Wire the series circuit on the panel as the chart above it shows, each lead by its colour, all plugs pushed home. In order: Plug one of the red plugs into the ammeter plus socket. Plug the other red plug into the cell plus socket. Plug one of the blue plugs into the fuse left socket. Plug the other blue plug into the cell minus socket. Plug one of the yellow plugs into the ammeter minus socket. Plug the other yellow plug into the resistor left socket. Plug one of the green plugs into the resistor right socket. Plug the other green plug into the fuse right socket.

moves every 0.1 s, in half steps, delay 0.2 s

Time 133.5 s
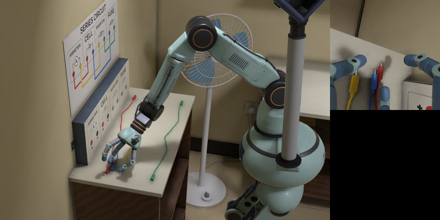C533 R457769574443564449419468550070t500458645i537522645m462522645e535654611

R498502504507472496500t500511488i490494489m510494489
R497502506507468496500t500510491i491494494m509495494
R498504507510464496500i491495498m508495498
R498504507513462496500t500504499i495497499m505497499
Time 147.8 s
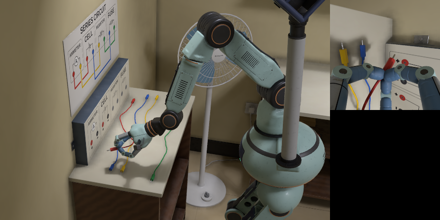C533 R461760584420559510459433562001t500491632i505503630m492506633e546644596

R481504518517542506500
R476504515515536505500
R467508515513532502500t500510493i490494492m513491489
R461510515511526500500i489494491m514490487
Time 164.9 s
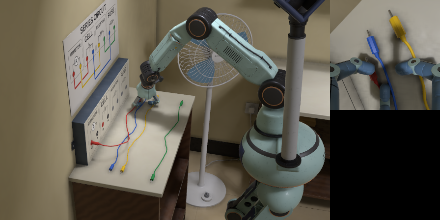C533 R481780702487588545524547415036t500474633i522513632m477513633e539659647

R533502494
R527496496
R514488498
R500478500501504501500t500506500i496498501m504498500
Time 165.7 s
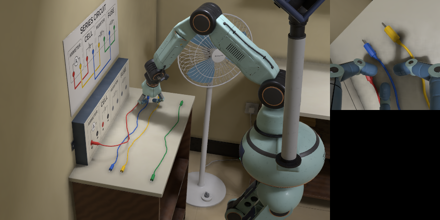C533 R486775701489587548520549415028t500479633i519511633m480511633e543654646

R473494504514522500500t500499499i498499499m501499499
R477498505513518502500t500501499i496498498m503498498
R482500504510516502500t500499501i501501501m499501501
R487500501507510499500t500501500i499499500m502499500
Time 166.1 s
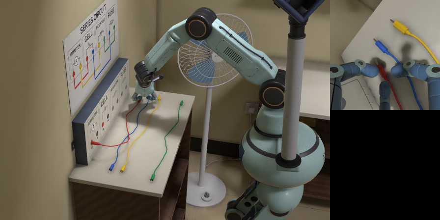C533 R480772702497581559504559419023t500479631i516509631m483509631e537659642

R496500501504504499500t500503499i497498499m504498499
Rt500501501i501501501m499501501
hold
hold
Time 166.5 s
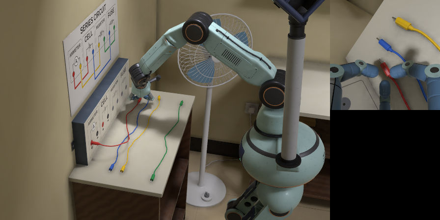C533 R478772703500579562500562421019t500481631i514508631m486508631e535661641

R489514503499500501500
R479526504497502500500
R480532505
R484530504499500501500
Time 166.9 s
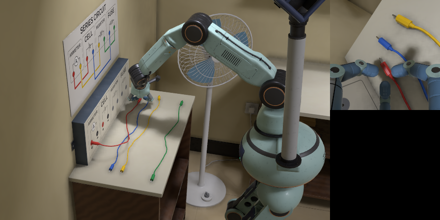C533 R476775703501579561499561421023t500480633i517510632m483510632e534665642

R490526501
R496522501
R499512501
hold
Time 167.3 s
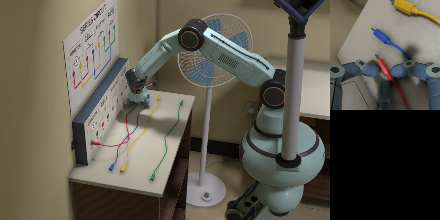C533 R474780703500580560499560420023t500480633i518509632m483509632e531669643

R500510503
Rm500502502
Ri499503501
R498508504m499503502
R498506504t500505500i495501501m504500501
Ri495500501m504499501
Rt500505500i495499500m505498500
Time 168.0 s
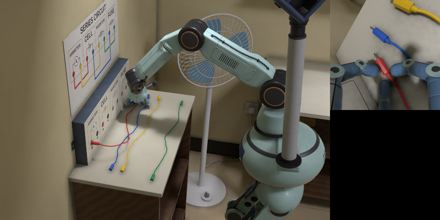C533 R474780703500580560499560420022t500481633i518508632m483508632e531669643

Rt500504500i495499500m505498500
Rt500504500i495499500m505498500
Rt500499500i499501500m505498500
Rm505498500
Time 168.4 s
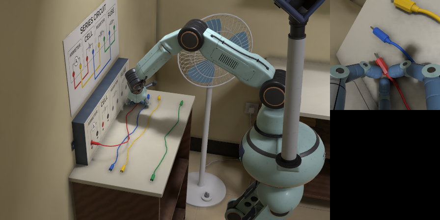C533 R474780703500580560499560420011t500487633i513506633m489505633e531669643

Rm505498500
Rt500502499i496500499m502499498
Rt500505498i494498497m503498496
R500502503i493498497m503498496
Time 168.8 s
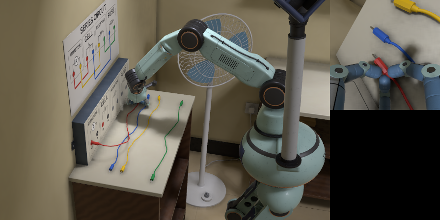C533 R474780703500580560499560420008t500485633i513506632m494503633e531670643

R500494503i494498497
R500484500m504499497
R500474500t500502499m505499496
R500472500t500502499i495498497m506499496
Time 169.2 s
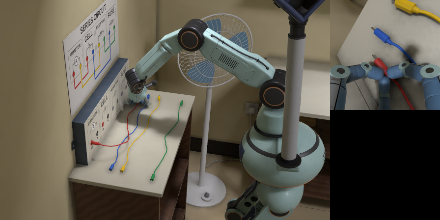C533 R474779704500580560499560420005t500489631i511505632m492503632e531669643

R500472500i494498496m506498495
R500472500t500503498i493497496m507497495
R500482500m507497496
hold
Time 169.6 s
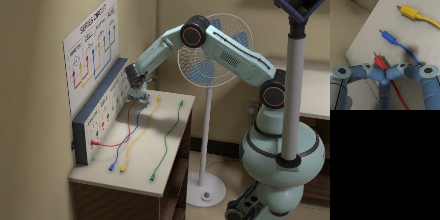C533 R474773704500580560499560420002t500491631i510504631m493503631e533665642

hold
Rt500503499i493498496
R503498497t500504498i492497495m509497494
R510484482500496500500t500506496i489495492m511495491
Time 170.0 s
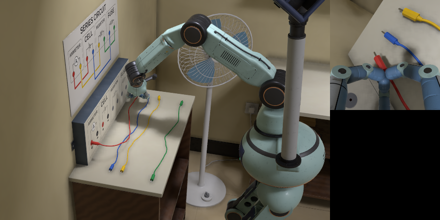C533 R474772704500580560499560420002t500491630i510504631m493502632e534664642

R516468462500490497500t500507496i488495492m512494490
R518462438502482496500i488494491m513494490
R515466423503472494500t500508495i487494490m514493489
R511472413506460492500i486493490m515493488
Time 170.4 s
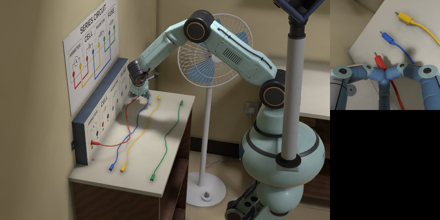C533 R476767698498580561504561421001t500492631i509504632m493502632e536659640

R506480408509452492500
R502486404509450492500t500509494i486493489
R499492407509450492500
R495496408509446492500i486493489
